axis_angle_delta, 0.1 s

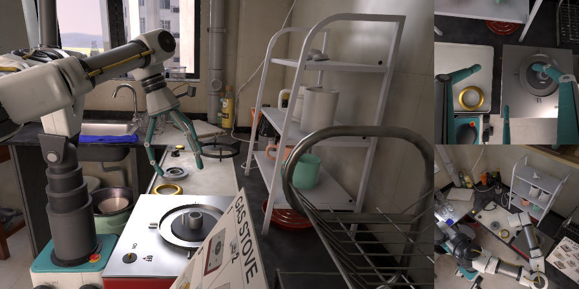R 478 -308 175, 37 -8 -93, -46 -88 -11, 134, tips 0 -74 200, 64 37 200, -64 37 200. Base. Camera 511 -1002 465, 6 94 -32, 100 -6 3

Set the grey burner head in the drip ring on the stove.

position: -1.2 5.8 0.7; rotation: -0.17 -0.57 0.81 11.2; gripper: 11.5; thumb: 0.0 1.1 0.0; index: -1.0 -0.6 0.0; middle: 0.9 -0.5 0.0
base: 0.0 0.0 0.0
